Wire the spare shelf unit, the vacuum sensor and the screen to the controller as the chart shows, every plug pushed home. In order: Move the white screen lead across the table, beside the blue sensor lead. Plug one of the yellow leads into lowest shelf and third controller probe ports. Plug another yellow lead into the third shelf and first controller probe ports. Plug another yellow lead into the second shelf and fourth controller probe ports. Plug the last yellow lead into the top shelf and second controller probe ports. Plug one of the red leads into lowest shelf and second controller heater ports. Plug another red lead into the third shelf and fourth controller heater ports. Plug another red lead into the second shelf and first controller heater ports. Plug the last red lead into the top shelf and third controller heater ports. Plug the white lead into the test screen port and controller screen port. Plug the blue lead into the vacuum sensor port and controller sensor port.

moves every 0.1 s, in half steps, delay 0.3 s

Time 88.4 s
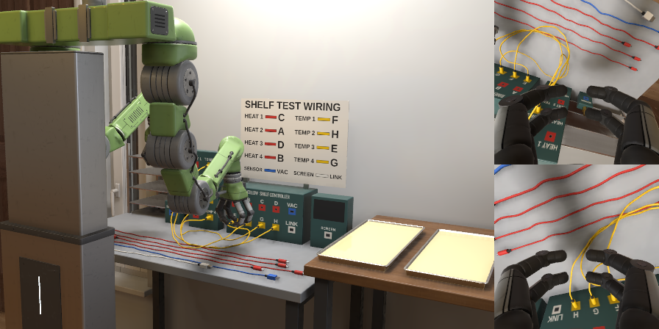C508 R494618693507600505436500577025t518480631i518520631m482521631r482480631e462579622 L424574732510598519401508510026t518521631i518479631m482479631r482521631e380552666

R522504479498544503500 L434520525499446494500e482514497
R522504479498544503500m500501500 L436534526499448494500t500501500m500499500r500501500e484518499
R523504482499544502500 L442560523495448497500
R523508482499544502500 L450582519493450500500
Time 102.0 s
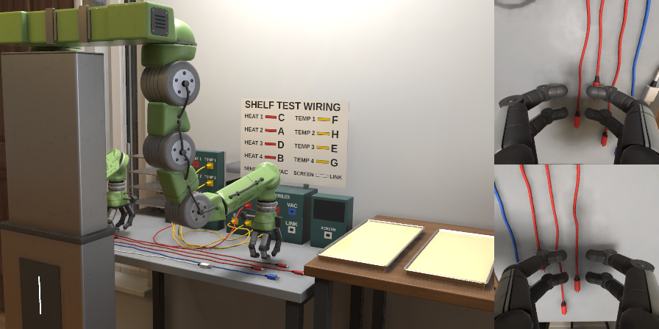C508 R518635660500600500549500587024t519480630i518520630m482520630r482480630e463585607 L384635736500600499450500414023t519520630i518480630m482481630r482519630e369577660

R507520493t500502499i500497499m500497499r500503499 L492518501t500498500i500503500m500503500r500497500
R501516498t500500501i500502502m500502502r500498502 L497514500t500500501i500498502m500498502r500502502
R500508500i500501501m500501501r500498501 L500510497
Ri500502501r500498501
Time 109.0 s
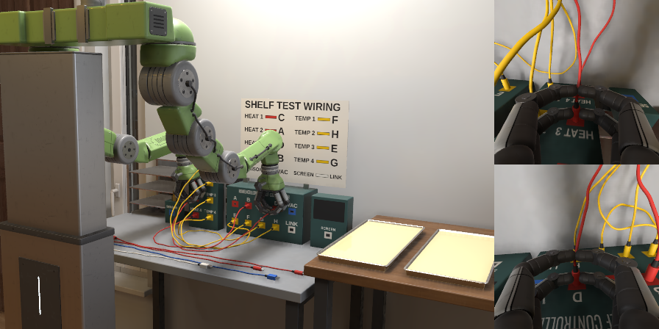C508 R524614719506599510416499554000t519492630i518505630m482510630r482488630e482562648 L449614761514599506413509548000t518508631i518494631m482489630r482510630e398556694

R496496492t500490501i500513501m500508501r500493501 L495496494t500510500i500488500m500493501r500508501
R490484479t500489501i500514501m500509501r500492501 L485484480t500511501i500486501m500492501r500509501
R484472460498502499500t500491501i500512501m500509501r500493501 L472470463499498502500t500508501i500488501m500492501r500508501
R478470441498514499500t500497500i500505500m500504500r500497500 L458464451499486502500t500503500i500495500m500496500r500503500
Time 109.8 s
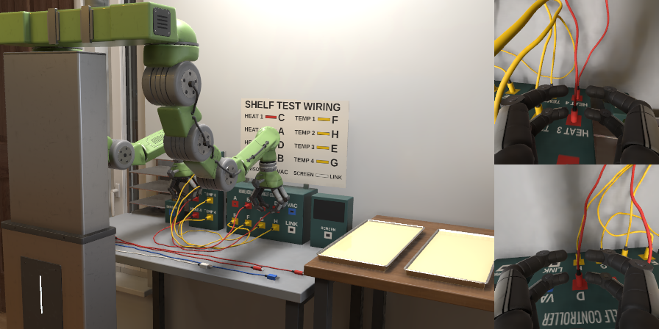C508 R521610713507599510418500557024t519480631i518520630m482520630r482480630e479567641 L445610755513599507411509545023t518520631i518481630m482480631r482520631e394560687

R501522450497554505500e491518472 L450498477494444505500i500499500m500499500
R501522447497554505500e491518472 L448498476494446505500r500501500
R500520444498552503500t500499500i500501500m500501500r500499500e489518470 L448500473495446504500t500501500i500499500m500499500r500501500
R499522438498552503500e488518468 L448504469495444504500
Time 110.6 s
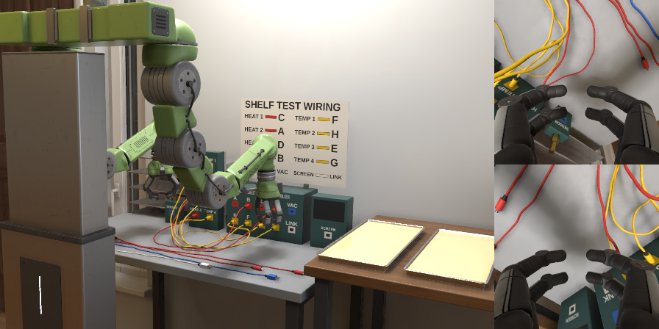C508 R520617687506600502479499598026t519479631i518521631m482521630r482479630e473578625 L422607742503600507405505469026t518521630i518479630m482479631r482521631e382566672

R508536408499550504500 L442558447494448501500
R508538401499546504500e487510469 L442568443494454501500e463528440
R509538399500540503500e469516449 L445576442494458501500e479512464
R508536408500534500500e478508468 L452572447496464499500e470524442
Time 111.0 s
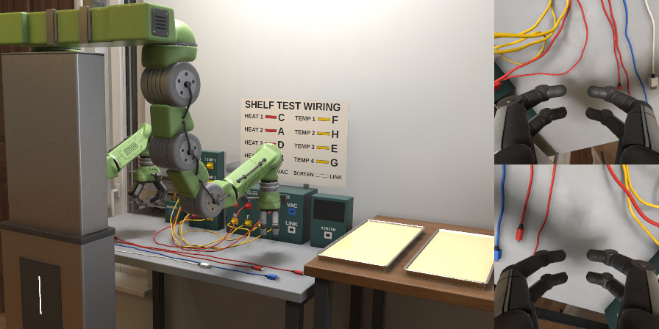C508 R521623674503600500513499599027t519479630i518522631m482521630r482479630e470581617 L412613734500600504421503439027t518521630i518478630m482478631r482522631e377571666

R505530423500530500500 L459560454498470499500
R504518452500520500500 L472538471500480500500
R501510474 L486520485500490500500
hold
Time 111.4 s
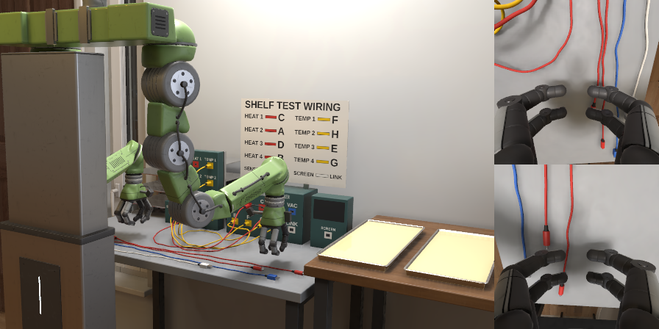C508 R523631652500600500543500590027t519479631i518522631m482522630r482479630e463584605 L400629722500600500445500416027t518522630i518478630m482478631r482522631e369578651

R500500497 L498502499
L498500499500500500500
R500498497500502500500
hold
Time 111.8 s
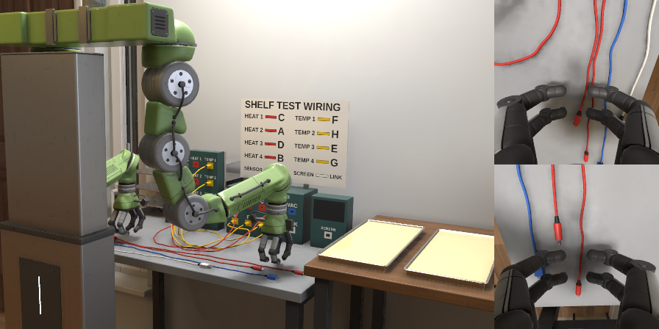C508 R524634647500600500549500587027t519479631i518522631m482522630r482479630e462585604 L398633719500600500451500413027t518522630i518478630m482478631r482522631e368579649

hold
R521506488500504500500t500503500i500497500m500497500r500503500 L479506505496514502500t500497500i500503500m500503500r500497500
R542514478500506500500t500502499i500498499m500498499r500502499 L458514512492526504500t500498499i500502499m500503499r500498499
R553518473500508500500t500505498i500493497m500493497r500507497 L452520513492530504500t500495498i500507497m500507497r500493497
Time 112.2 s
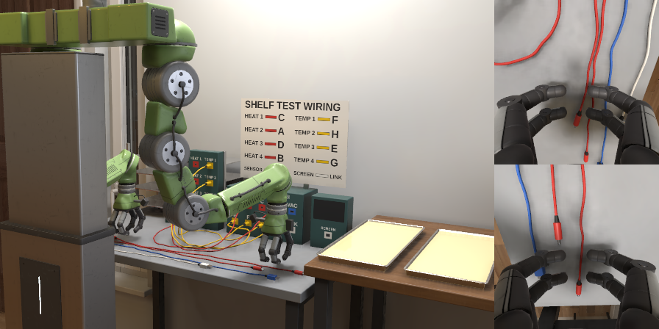C508 R524633647500600500550500587027t519479631i518522631m482522630r482479630e462585604 L398634719500600500451500413027t518522630i518478630m482478631r482522631e368579649

R547518474500508500500t500499500i500499500m500499500r500501500 L460520511494526505500t500501500i500501500m500501500r500499500
R534520480500506500500t500502499i500495498m500495498r500505498 L474520506497518505500t500498499i500505498m500505498r500495498
R518520488500504500500t500500501i500501502m500501502r500499502 L486518502t500500502i500499502m500499502r500501502
R503518495t500502499i500497499m500497499r500503499 L494516498500502500500t500498500i500503500m500503500r500497500
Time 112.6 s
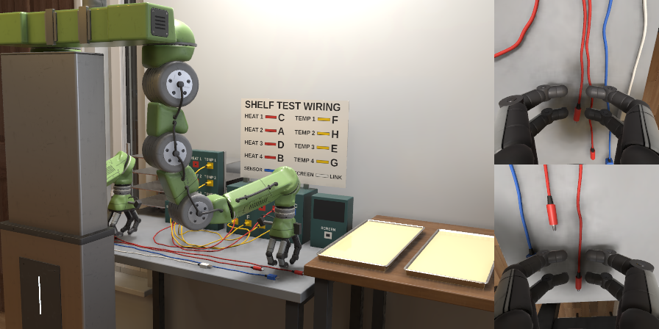C508 R531636644500600500553500585021t519481630i518519630m482519629r482481629e465585605 L391636721498600496439495421022t518519630i518481629m482482630r482519630e368578651

R500514497t500500501i500502502m500502502r500498502 L498512499t500500501i500498502m500498502r500502502
R498508499 L498508499
Ri500502501
Ri500502501m500502501r500498501 Lr500501500
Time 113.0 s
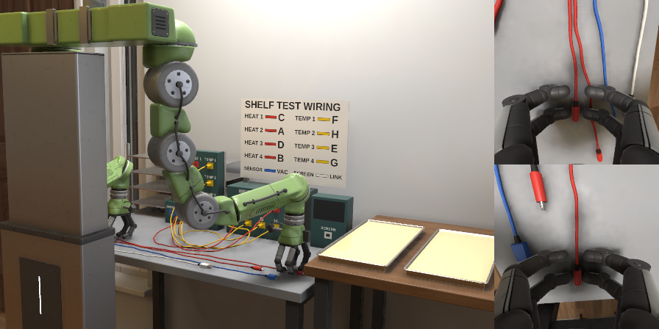C508 R536641641499600500556501583017t519483629i518516629m482516629r482484629e468584606 L388640722495600494433493426018t518517630i518484630m482484630r482516630e368579652

Rt500503501i500498501m500498501r500502501 Lt500497501i500502501m500502501r500497500
Rt500505501i500496501m500496501r500504501 Lt500495501i500505501m500505501r500495500
Ri500495500 Li500505500m500505500r500495500
Rt500504500i500495500m500495500r500505500 Lt500496500i500505500m500505500r500495500
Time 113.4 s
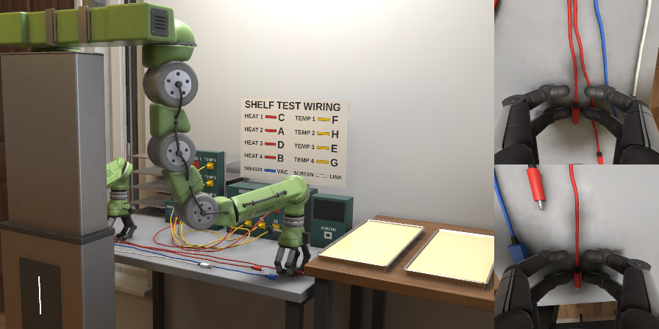C508 R536641641500600500556500583019t519482630i518517630m482517630r482483630e468584606 L388641722496600495433493426019t518517630i518483630m482483630r482518631e368579652

Rt500503500i500495500m500495500r500505500 Lt500497500i500505500m500505500r500495500
Rt500503500i500495500m500499500r500501500 Lt500502500i500505500m500501500r500499500
Rt500503500i500495500m500501500 Li500505499m500500499r500500499
Rt500504500i500495500r500499500 Li500505499
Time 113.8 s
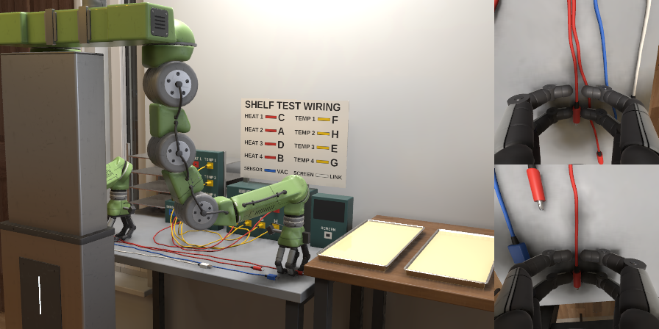C508 R536641641500600500556500583009t519488631i518512630m482513631r482487631e468584606 L388641722496600495433493426010t518513630i518488631m482488631r482513631e368579652

Rt500504500i500495500 Li500505500
Rt500504500i500495500 Li500505500
Rt500500499i500498499m500499499r500501499 Li500505500
Rt500504497i500493496m500493497r500507497 Lt500498500i500502498m500502499r500497498
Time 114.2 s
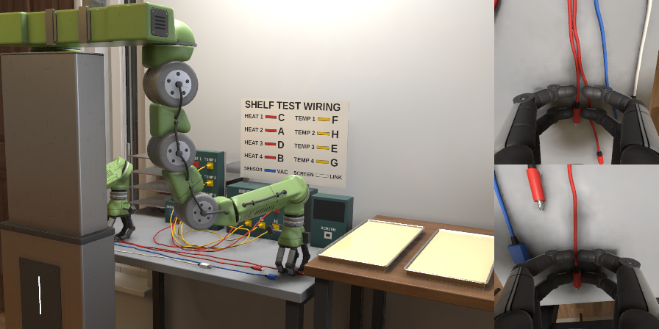C508 R536641641500600500556500583000t519491631i518508631m482513631r482487631e468585606 L388641722495600495433493426005t518514630i518493630m482488630r482513631e368579652

Rt500507495i500488492m500488494r500513494 Lt500494498i500506495m500508496r500491496
Rt500510494i500485490m500486492r500515492 Lt500491497i500511492m500513493r500486493
Lt500491496i500513491m500514492r500486492
Ri500486491 Lm500514492r500486492
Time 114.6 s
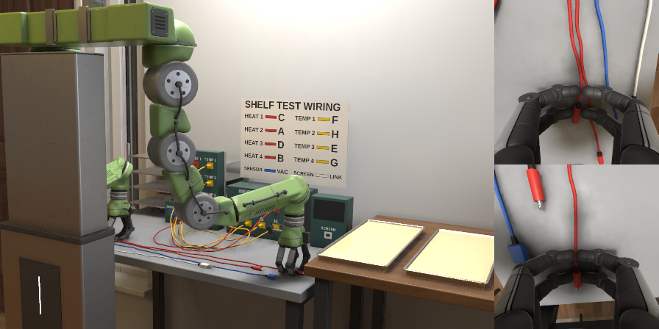C508 R536641641500600500556500583000t519492630i518507630m482512630r482488630e468584606 L388641722495600495433493426000t518513629i518497630m482488630r482513630e368579652

Rm500487493 Lt500491496
hold
Li500514490r500486492
Lm500514492
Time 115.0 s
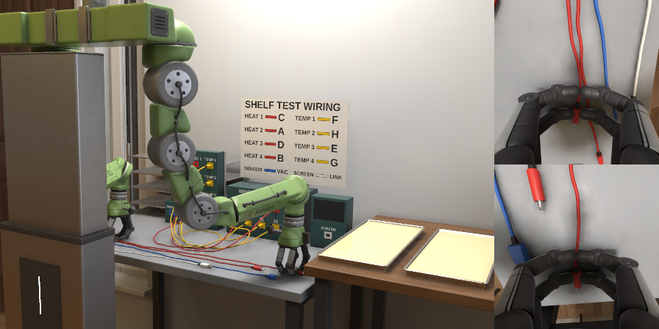C508 R536641641500600500556500583000t519493630i518506630m482511629r482489630e468585606 L388641722496600495433493426000t518511629i518497630m482490629r482511630e368579652

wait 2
R497488500500498500500 L498492499
R498474503500494500500 L500482500500502500500
R496456517498480499500i500485491 L504472501500510500500t500491495r500485492
R488448531498466499500 L510466502503518500500
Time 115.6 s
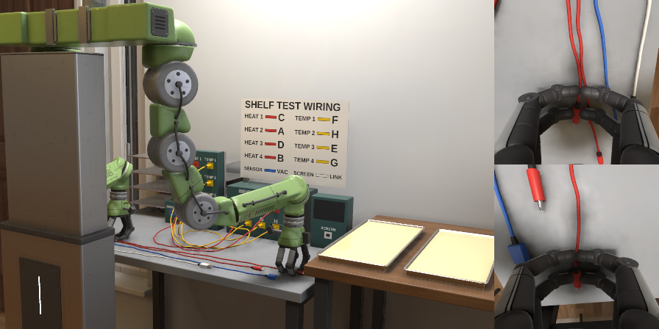C508 R536641641500600500555500583000t519493630i518506630m482511629r482489630e468584606 L388641722496600494433493426000t518511630i518497631m482490629r482511630e368579652

R473448552500458497500 L518458505504528501500
R459452569500456497500 L526456508504534501500i500515490m500515492
R447456583500458497500m500487493 L537454514504536501500
R441460588500458497500 L548454522503534500500
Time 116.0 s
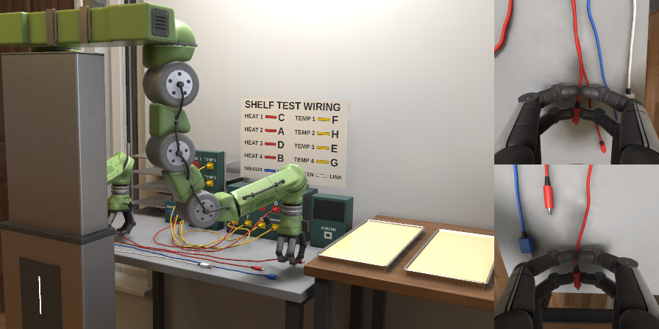C508 R535632646501600499541500591000t519493630i518506630m482511629r482489630e469584607 L389635722495600496427494432000t518511630i518497631m482490630r482511630e368578652

R438462589500458497500 L556454524503534500500
R438462589500458497500 L559454527503534500500
R439462587501458498500 L559454527503534500500
R439462587501458498500 L559452527504534498500
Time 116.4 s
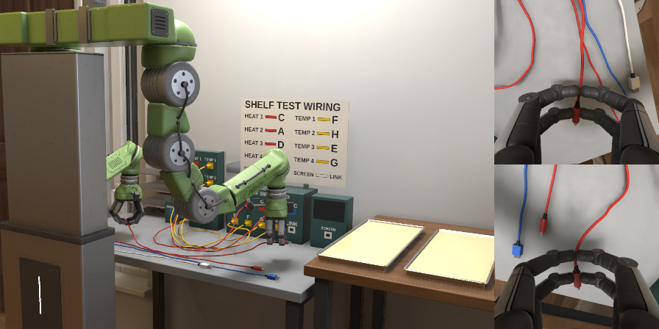C508 R524624663504600499511500599000t519493630i518506630m482511629r482489630e468582611 L398626726494600500412495452000t518511630i518497631m482490630r482511630e370575655

R437464587501458498500 L559452527504534498500
R435466586503458500500 L559452527504534498500
R432472584503458500500 L559454527504534498500
R432474584504458498500 L559454527504534498500
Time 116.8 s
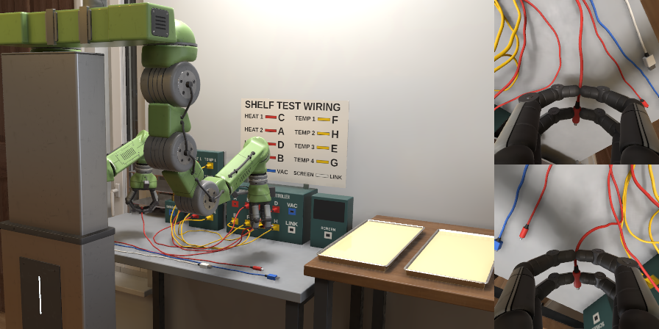C508 R511616681506600500482501598000t519493630i518506630m482511629r482489630e468579619 L410616732495600504403496475000t518511630i518497631m482490630r482511630e376571663

R429476585504458498500 L561454528504534498500
R429476585504458498500 L560452530505534496500
R430476583504460498500 L558452528503536495500
R433478582504460498500 L558454528502534497500
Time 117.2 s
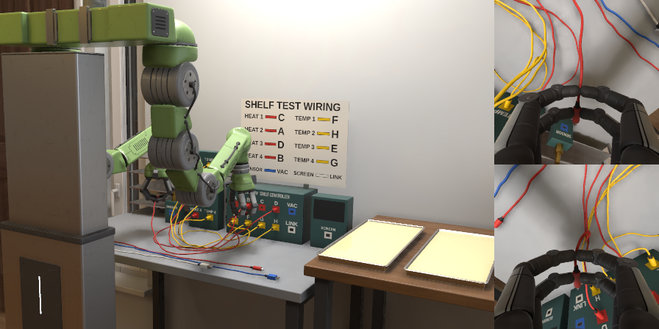C508 R497611699507600503453501588000t519493630i518506630m482511629r482489630e466575629 L423607738497600507400497499000t518511630i518497631m482490630r482511630e383565670

R447492580503462500500 L556464532502532497500
R466506576503464500500 L552476534503528495500
R491522565503470500500 L542490534503524495500
R508532552504478501500 L534502531502518497500
